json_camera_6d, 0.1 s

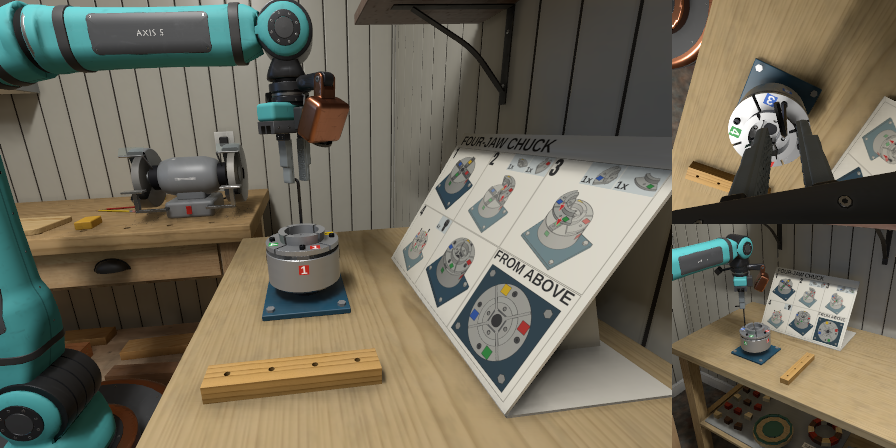R -70 -87 591, 4 96 29, 71 -23 66, 24. Camera 1134, -4 -96 -28
{"arm": {"position": [-0.070, -0.087, 0.591], "rotation": [-0.701, -0.175, 0.691, 0.712, -0.229, 0.664], "gripper": 0.024}}

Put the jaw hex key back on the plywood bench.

{"arm": {"position": [-0.074, -0.103, 0.576], "rotation": [-0.517, -0.287, 0.806, 0.851, -0.279, 0.446], "gripper": 0.024}}
